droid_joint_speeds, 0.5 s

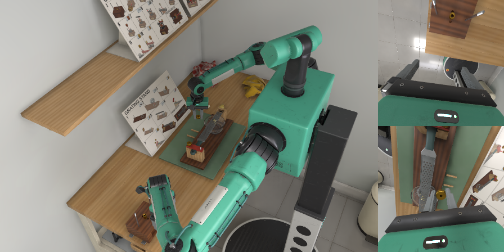R joints 66 41 -87 99 70 -81 -57, 567 -199 177, 0 -1 -100, 90 43 0, 25. L joints 31 82 -58 126 68 -73 46, 379 405 201, -1 0 -100, 1 -100 0, 110. Torso joints 842. Base. Camera -179 1010 1483, 40 -60 -69, -86 -51 -6

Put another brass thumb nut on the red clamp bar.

[0.04, -0.23, -0.16, 0.17, -0.05, 0.00, -0.76, 0.83, 0.01, 0.00, 0.00, 0.00, 0.01, -0.01, 0.00, 0.00, -0.004, 0.000, 0.000, 0.000]
